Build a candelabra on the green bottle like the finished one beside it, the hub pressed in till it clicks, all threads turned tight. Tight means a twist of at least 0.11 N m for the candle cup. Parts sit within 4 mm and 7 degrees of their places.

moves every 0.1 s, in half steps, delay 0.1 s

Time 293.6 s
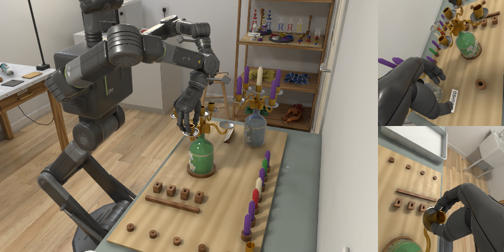C529 R498641496502600505438506422024t514525625i524564626m506565626r490543556l478542551e452564475 L516633589500600500468500595045t515484624i524424625m506423625r490460566l478461559e474592680

R497498503498386494500i500508500r500498506l501498505e461472473
R497498500498382494500t501497500r500499504l500499503
R496498498498382494500t501500500m500501500r500499503l501498505
R496498498498384494500r500499505l500499504e439492433
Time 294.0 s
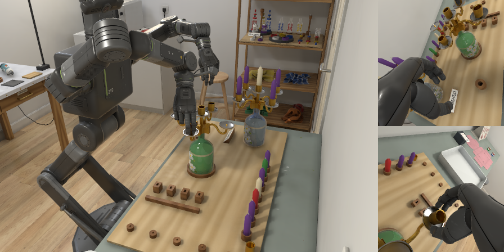C529 R498641496501600505521505402037t515520625i524572626m506573625r490541560l478540555e442559467 L516633589500600500468500595045t515484624i524424625m506423625r490460566l478461559e474593680

R497498497498384494500
R497498500498384494500r500500504e425516417
R497498500498384494500l501500501e422530417
R499498498499386493500l501500501
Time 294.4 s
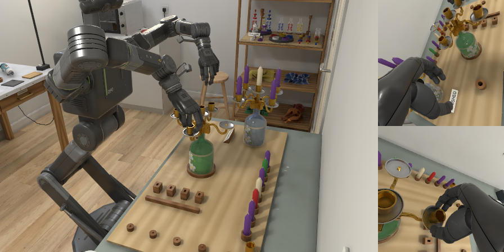C529 R498641496501600505579502439036t515521625i524572626m506572625r490540565l478539558e432560455 L516633589500600500468500595045t515484624i524424625m506423625r490460566l478461559e474592680

R497498497499394493500e427544431
R499500496500402494500
R499500496499410496500
R500498497499420496500
